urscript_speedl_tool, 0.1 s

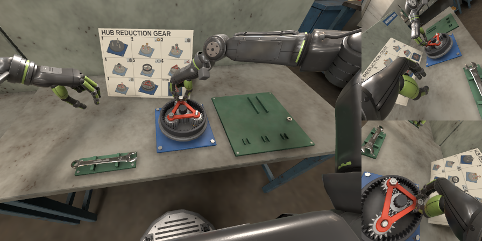R 2 382 437, 1 100 -1, -96 1 27, 10, tips 15 34 124, 24 57 125, 7 60 126, -9 40 58, -21 41 52. L -290 317 339, 16 98 8, -86 18 -48, 26, tips 15 -27 124, 23 -67 126, 6 -67 125, -10 -40 66, -21 -39 59. Base. Head -9 50. Camera 488, 0 77 64, 100 0 0

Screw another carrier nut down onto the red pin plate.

speedl(in_tool([0.000, 0.000, 0.000, -0.04, 0.04, 1.21]), a=5) # right
rq_move(255) # right
set_thumb([0.000, 0.000, 0.000]) # right
set_index([0.000, 0.000, 0.000]) # right
set_middle([0.000, 0.000, 0.000]) # right
set_ring([0.000, 0.000, 0.000]) # right
set_little([0.000, 0.000, 0.000]) # right
speedl(in_tool([0.000, 0.000, 0.000, 0.00, 0.00, 0.00]), a=5) # left
rq_move(187) # left
set_thumb([0.000, 0.000, 0.000]) # left
set_index([0.000, 0.000, 0.000]) # left
set_middle([0.000, 0.000, 0.000]) # left
set_ring([0.000, 0.000, 0.000]) # left
set_little([0.000, 0.000, 0.000]) # left
set_base([0.000, 0.000, 0.00])
set_head([0.00, 0.00])
